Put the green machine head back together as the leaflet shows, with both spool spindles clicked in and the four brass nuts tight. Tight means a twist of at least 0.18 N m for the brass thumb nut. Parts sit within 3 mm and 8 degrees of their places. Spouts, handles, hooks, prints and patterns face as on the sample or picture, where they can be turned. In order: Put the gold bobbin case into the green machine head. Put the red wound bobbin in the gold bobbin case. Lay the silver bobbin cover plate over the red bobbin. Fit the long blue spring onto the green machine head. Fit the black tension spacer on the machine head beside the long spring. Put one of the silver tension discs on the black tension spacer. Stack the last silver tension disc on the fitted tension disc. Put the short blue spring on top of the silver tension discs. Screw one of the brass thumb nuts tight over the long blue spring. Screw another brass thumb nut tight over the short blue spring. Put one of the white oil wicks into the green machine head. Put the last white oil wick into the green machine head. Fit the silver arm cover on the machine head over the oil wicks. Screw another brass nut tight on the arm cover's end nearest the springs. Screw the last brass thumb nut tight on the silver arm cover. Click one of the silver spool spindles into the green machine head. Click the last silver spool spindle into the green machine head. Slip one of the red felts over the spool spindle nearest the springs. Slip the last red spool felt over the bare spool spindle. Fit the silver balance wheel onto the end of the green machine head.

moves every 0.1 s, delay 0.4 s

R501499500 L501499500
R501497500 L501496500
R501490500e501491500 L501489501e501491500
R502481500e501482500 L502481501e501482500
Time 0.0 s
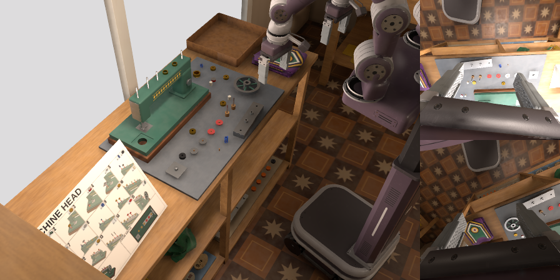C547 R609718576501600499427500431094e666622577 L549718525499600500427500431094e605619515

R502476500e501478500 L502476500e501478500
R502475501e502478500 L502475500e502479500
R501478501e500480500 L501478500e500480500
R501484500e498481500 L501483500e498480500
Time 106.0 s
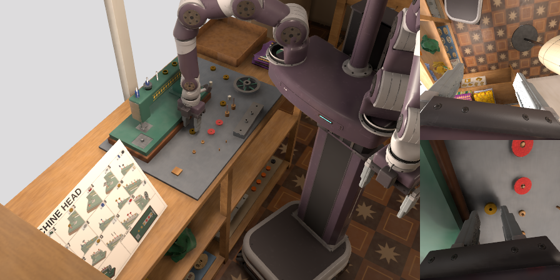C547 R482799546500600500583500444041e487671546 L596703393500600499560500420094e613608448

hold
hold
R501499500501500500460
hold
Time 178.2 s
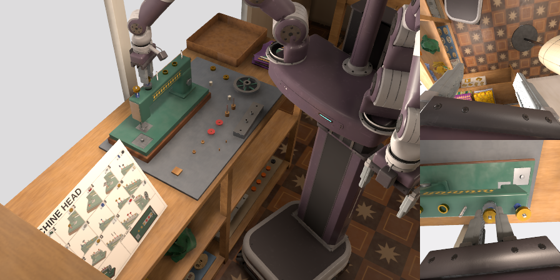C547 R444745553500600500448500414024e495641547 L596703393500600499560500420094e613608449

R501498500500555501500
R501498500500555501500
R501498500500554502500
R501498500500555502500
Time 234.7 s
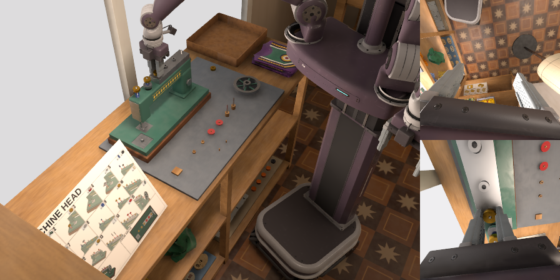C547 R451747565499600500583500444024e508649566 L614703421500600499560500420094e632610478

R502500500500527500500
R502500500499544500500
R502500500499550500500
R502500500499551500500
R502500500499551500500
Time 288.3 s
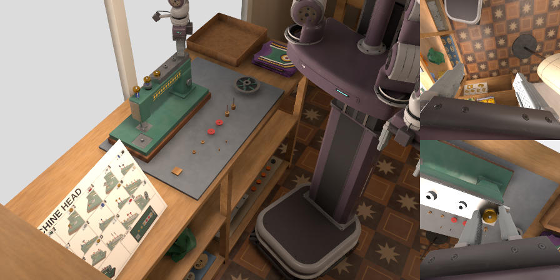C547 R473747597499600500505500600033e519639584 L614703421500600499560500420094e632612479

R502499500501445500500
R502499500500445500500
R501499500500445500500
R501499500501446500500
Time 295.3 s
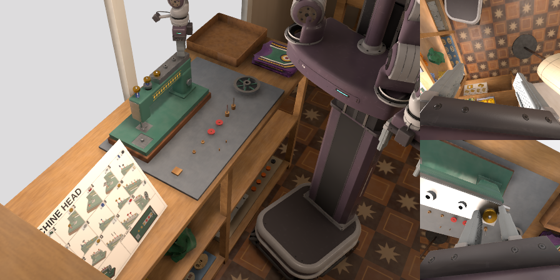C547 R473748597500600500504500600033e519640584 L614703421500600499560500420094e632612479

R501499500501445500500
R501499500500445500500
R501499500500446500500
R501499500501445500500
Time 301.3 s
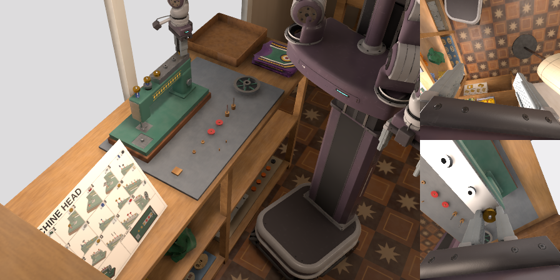C547 R473748597500600500456500590025e519640584 L614703421500600499560500420094e632612479

hold
hold
hold
hold
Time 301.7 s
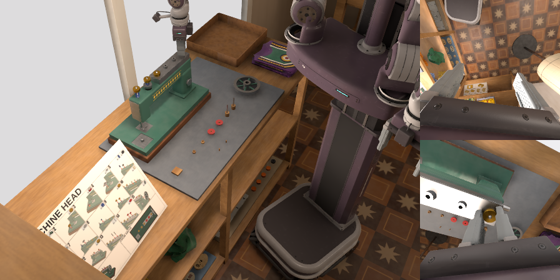C547 R473748597500600500504500600025e519640584 L614703421500600499560500420094e632612479

hold
R501498500500500500510
R501498500500500500508
hold
R502499499
R502499499500487500500
R501499500500465500500
R501499500500450500500
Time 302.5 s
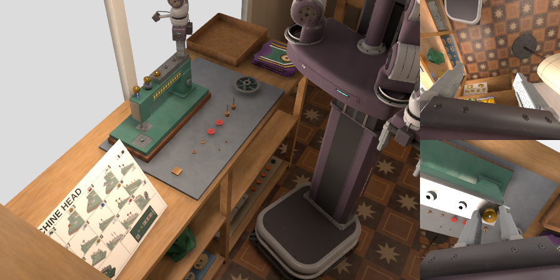C547 R473747597500600500504500600033e519640584 L614703421500600499560500420094e632612479

R502499500501446500500
R502499500501445500500
R501499500500445500500
R501499500500445500500
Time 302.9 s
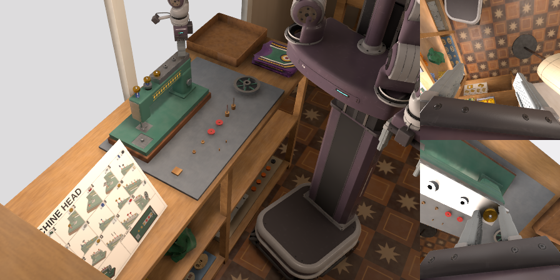C547 R473747597500600500479500598033e519640584 L614703421500600499560500420094e632612479

R501499500501446500500
R501499500501446500500
R501499499500445500500
R501499500500445499500
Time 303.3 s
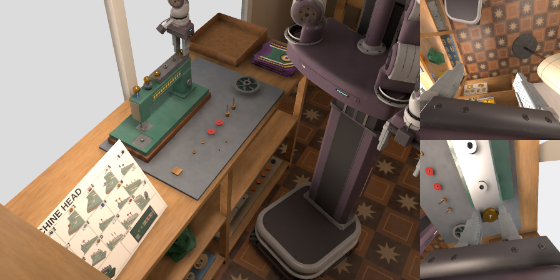C547 R473747597500600500414500551033e519640584 L614703421500600499560500420094e632612479

R501499500501445500500
R501499500501445500500
R502499500501446500500
R501498500501445500500
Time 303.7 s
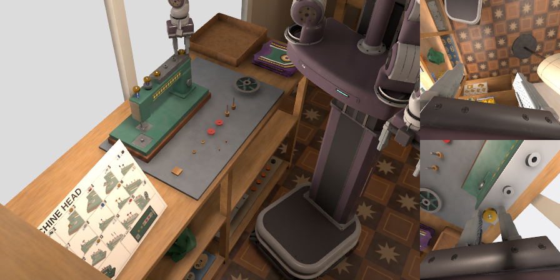C547 R473747597499600500402499480033e519640584 L614703421500600499560500420094e632612479

R501498500501445499500
R501499500500445499500
R501500499500445500500
R501499500501445500500
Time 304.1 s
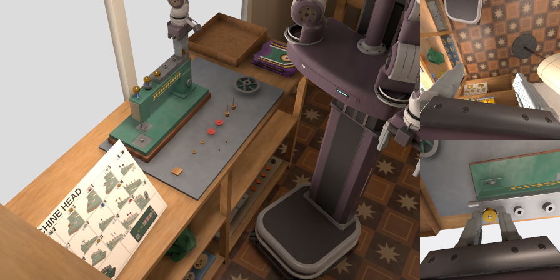C547 R473748597499600500458500409033e519640584 L614703421500600499560500420094e632612479

R502499500501445500500
R502499500501446500500
R501499500501446500500
R501499500500445500500
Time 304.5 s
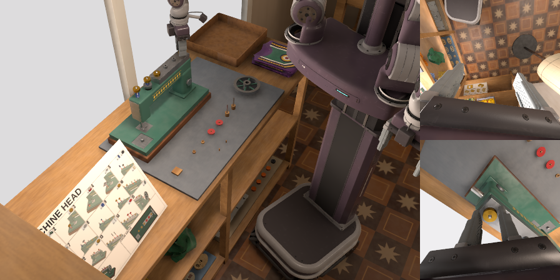C547 R473747597500600499540500408033e519640584 L614703421500600499560500420094e632612479

R501499500500445500500
R501499500501445500500
R501499499501446500500
R501499499501458500500
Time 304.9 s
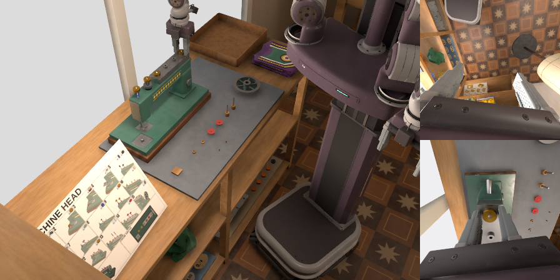C547 R473748597500600500591500458033e519640584 L614703421500600499560500420094e632612479

R501499500500480500500
R502498500500495500500
hold
R501499500500500500477
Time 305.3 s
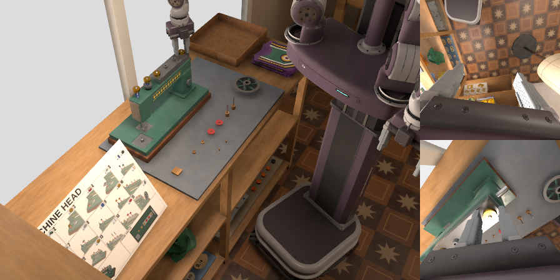C547 R473748597500600500587500549033e519640584 L614703421500600499560500420094e632612479

hold
hold
hold
R501499500500512500494
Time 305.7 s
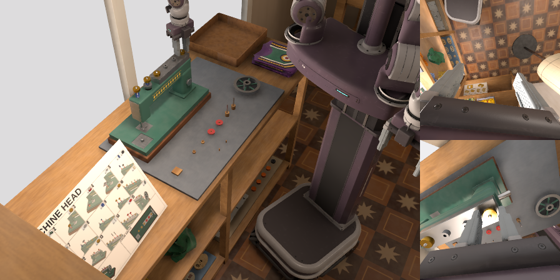C547 R473747597500600500577500564033e519639584 L614703421500600499560500420094e632612479

R501499500500533501500
R501499500500547501500
R501499500499551500500
R501499500499551500500
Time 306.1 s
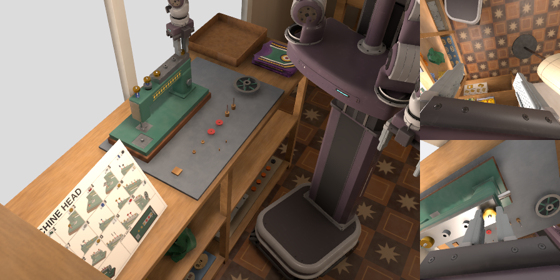C547 R473747597500600500578500562024e519640584 L615703421500600499560500420094e632612479

R501499500499552501500e497497501 Le500500501
R501499500500552501500
R501499500499551500500
R501499500499551500500
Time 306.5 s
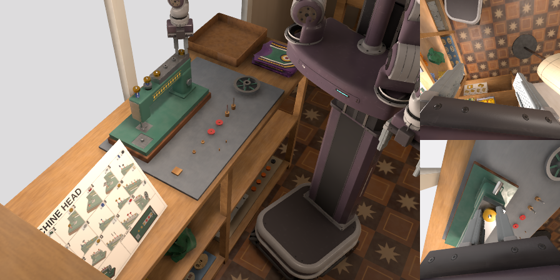C547 R473747597500600500600500498025e519640584 L614703421500600499560500420094e632612479

R501499500499551500500
R501499500499551500500
R501499500499551500500
R501499500499552501500
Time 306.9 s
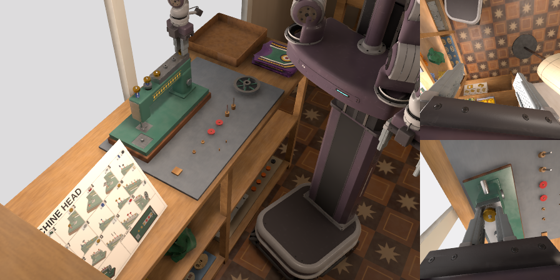C547 R473747597500600500569500428024e519639584 L614703421500600499560500420094e632612479

R501499499499552501500
R501499499499551500500
R501499499499551500500
R501499499499551501500
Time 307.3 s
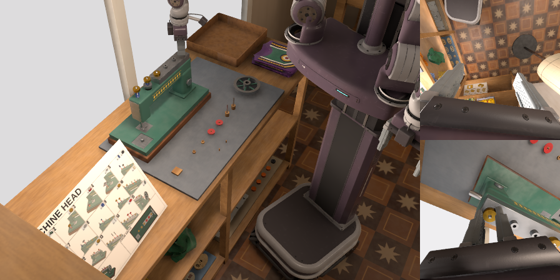C547 R473747597500600500498500400024e519639584 L614703421500600499560500420094e632612479

R501499499499551501500
R501499499499552501500
R501499499499552501500
R501499499499551501500
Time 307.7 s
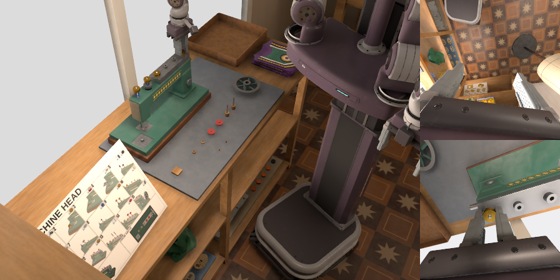C547 R473747597500600500435500424024e519639584 L614703421500600499560500420094e632612479

R501499499499551501500
R501499499499552501500
R501499499500552501500
R501499499500539501500
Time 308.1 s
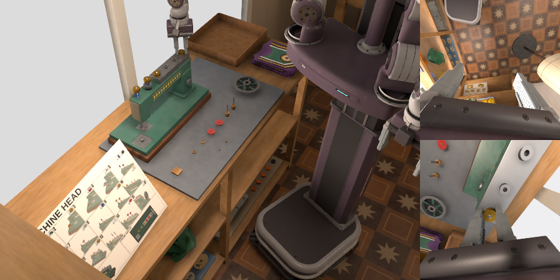C547 R473747597500600500400500503024e519639584 L614703421500600499560500420094e632612479

R501499499500519501500
hold
hold
R501498499500515500500
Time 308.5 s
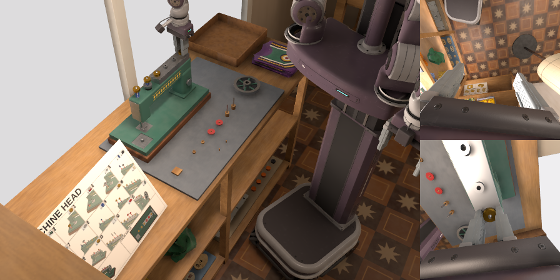C547 R473748597500600500425500566024e519639584 L614703421500600499560500420094e632612479

R501498499500527500500
R501498499500519501500
R501498500500507501500
hold
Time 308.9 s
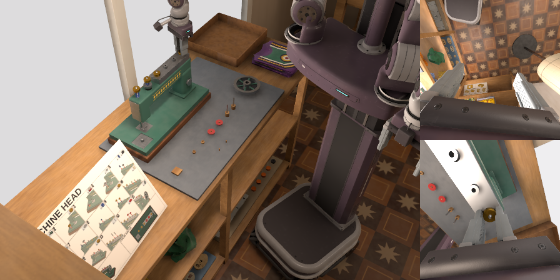C547 R473748597500600500439500579024e519639584 L614703421500600499560500420094e632612479

hold
R501498500500501500512
R501498499500500500500
R502494499
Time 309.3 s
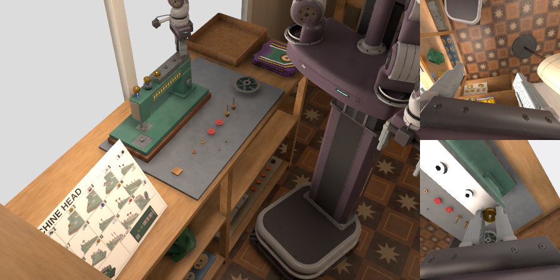C547 R473748597500600500458500591024e519639584 L614703421500600499560500420094e632612479

R502489500
R504485499500498500500
R507484497500496500500
R511489494500492500500
R516495490500487500500
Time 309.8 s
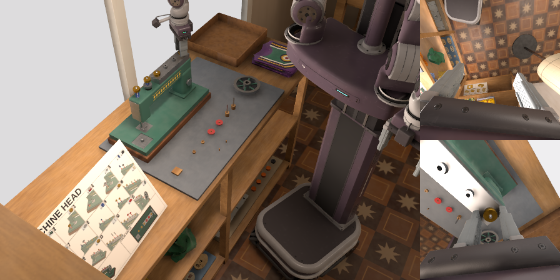C547 R473747597500600500458500591036e519638584 L614703421500600499560500420094e632612479

R519498488500484499500
R520499488500482499485
R521502488500481500500
R520505489500482500500
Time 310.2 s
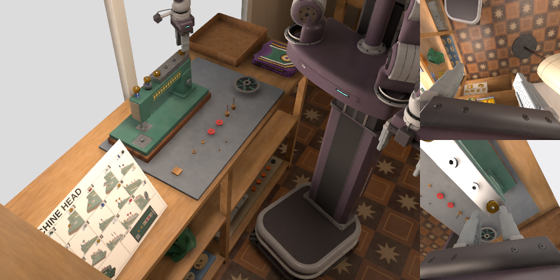C547 R474741596499600500454499589036e522634583 L614703421500600499560500420094e632612479

R518510490500482499500
R516513490500482499500
R515516491499482500500
R514517492499482500500
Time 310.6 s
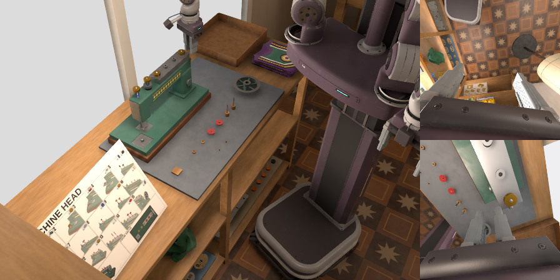C547 R483741590499600500430499572021e527630580 L614703421500600499560500420094e632612479

R514518492500482500500
R514518492500482500500
R515519492500482500500
R515519492500482500500
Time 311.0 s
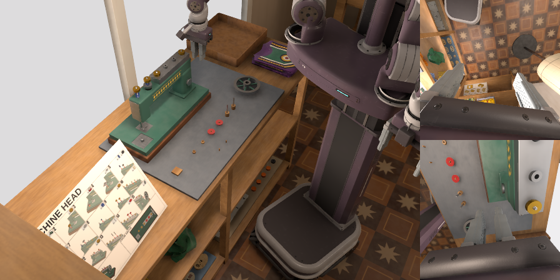C547 R490746587500600500415500553021e527630578 L615703421500600499560500420094e632612479

R514518492500481500500
R514518491500482500500
R514518492500482500500
R515518492500482500500
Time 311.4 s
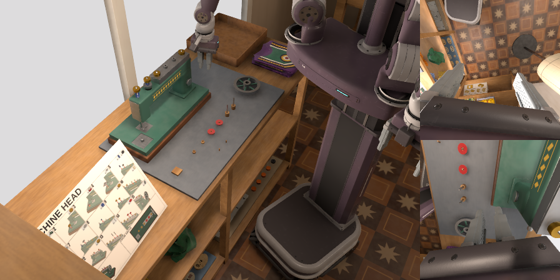C547 R496754583500600500404500527021e525634577 L614703421500600499560500420094e632612479

R515518492500482500500
R514518492500482501500
R514519492500482501500
R514518492500482500500
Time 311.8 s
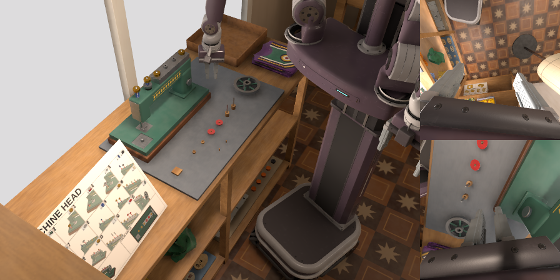C547 R502764579500600500400500495021e522640576 L614703421500600499560500420094e632612479

R514518492500482500500
R514518492500482500500
R513516492500483500500e492516495 Le501500500
R512514493500486500500e491514496
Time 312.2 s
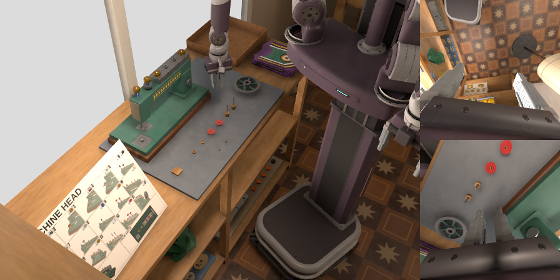C547 R508772576500600500404500471021e519646574 L615703421500600499560500420094e632612479

R509510496500490500500
R505505498500494500500
R503502499
hold
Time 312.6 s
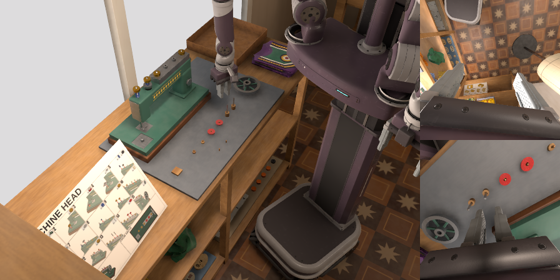C547 R514781572500600500418500443021e517653572 L615703421500600499560500420094e632612479

hold
hold
hold
hold
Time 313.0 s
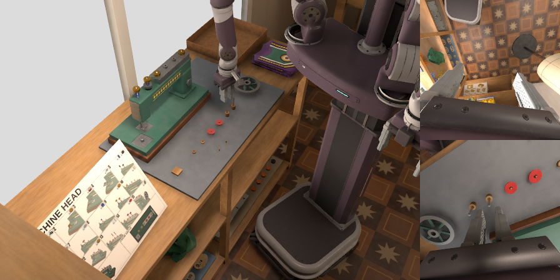C547 R516784570501600500424500435021e515657570 L614703421500600499560500420094e632612479

R500500500
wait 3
R501504501
R501510502
R501515502500500501500
R500518501
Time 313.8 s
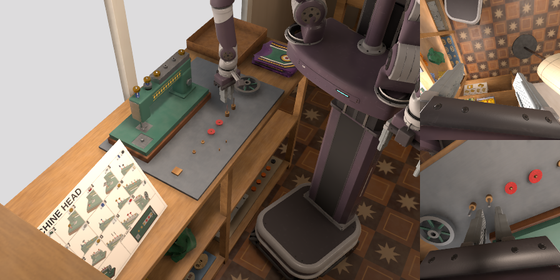C547 R516784570500600500424500435021e515657570 L614703421500600499560500420094e632612479

R500517500
R501515500
R501512500
R501509500
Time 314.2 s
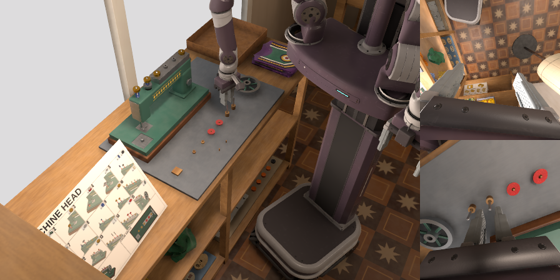C547 R517789571500600500424500435021e514661571 L615703421500600499560500420094e632612479

hold
hold
R501499501500500500479
hold
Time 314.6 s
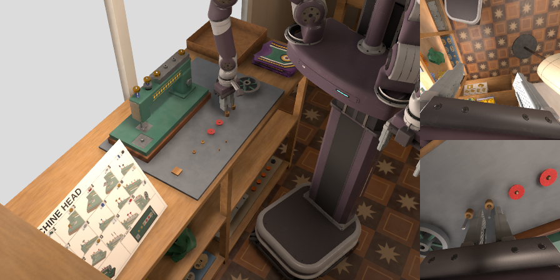C547 R516796571500600500424500435021e512668571 L614703421500600499560500420094e632612479

hold
R501500500
hold
hold
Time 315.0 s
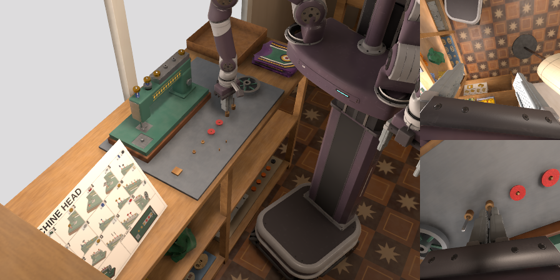C547 R516797571500600500424500435005e512670571 L615703421500600499560500420094e632612479

hold
Re490501501 Le500500499
Re484502502 Le500500499
R500500500e485502502 Le499500500
Re487502502
Re488502502
Re488502502
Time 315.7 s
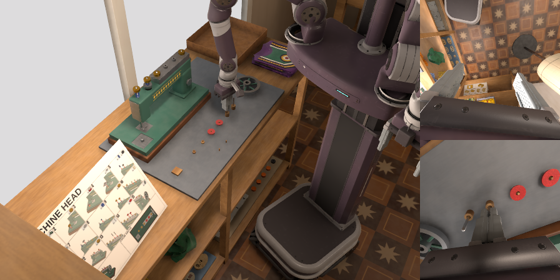C547 R517797571500600500424500435005e510670571 L615703421500600500560500420094e632612479

Re487503502
Re487502502
R501498500e480502502 Le500500500
R501493500
